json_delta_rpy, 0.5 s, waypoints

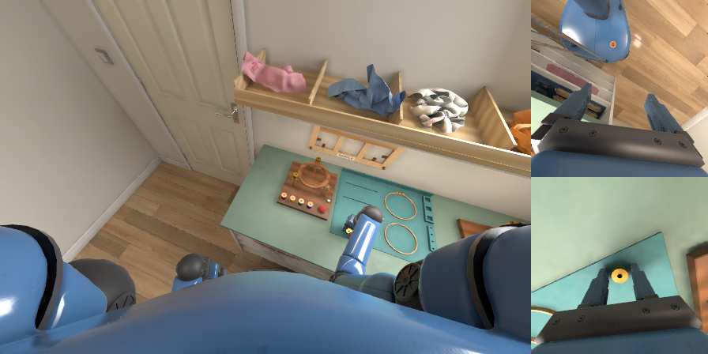R 357 -420 845, 0 0 -100, 60 80 0, 41. L 161 212 946, 0 0 -100, 0 100 0, 94. Base. Camera 100 0 1735, 55 0 -84, 0 -100 0

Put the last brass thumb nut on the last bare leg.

{"right": {"position": {"x": 3.1, "y": 1.9, "z": 8.8}, "rotation": {"roll": 0.0, "pitch": 0.0, "yaw": 1.5}, "grip": 0.18}, "left": {"position": {"x": 0.1, "y": 0.0, "z": 0.0}}, "base": {"forward": 0.0, "left": 0.1, "turn_left": 0.0}}
